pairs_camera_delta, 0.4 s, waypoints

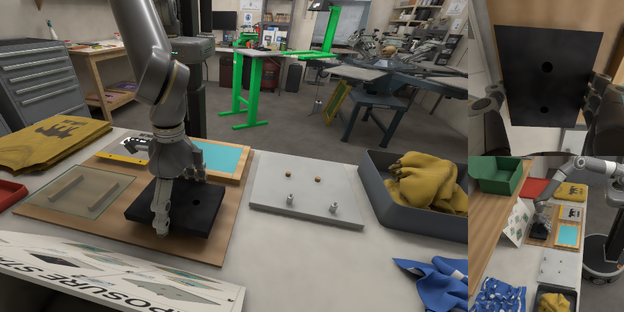R -133 105 509, -4 83 56, 22 -54 81, 142, tips 0 -85 177, 30 80 178, 0 80 179, -30 80 179. Base. Camera 435, 4 -83 -56

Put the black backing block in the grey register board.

position x=+31 y=-60 z=+30 rotation rx=-0.1 ry=+0.0 rz=+0.0 grip=-15 thumb thumb_x=+0 thumb_y=+15 thumb_z=+4 index index_x=+0 index_y=-8 index_z=+2 middle middle_x=+0 middle_y=-9 middle_z=+2 ring ring_x=+0 ring_y=-8 ring_z=+2 | base forward=+0 left=+0 turn_left=+0.0
